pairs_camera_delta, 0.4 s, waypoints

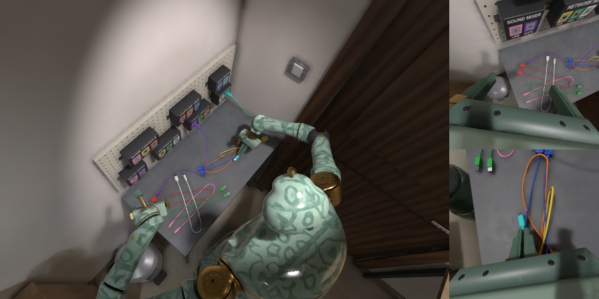R 87 15 1426, -42 71 56, -75 -62 21, 3. L -287 218 1030, -25 -4 97, 94 -24 23, 110. Base. Camera 2103, 11 -45 -89

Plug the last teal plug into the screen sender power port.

R: position x=-33 y=+57 z=-26 rotation rx=-0.2 ry=-0.1 rz=-0.2 grip=-3 | L: position x=+1 y=+1 z=+0 rotation rx=-0.4 ry=+0.1 rz=-0.1 | base forward=+0 left=+0 turn_left=+0.1
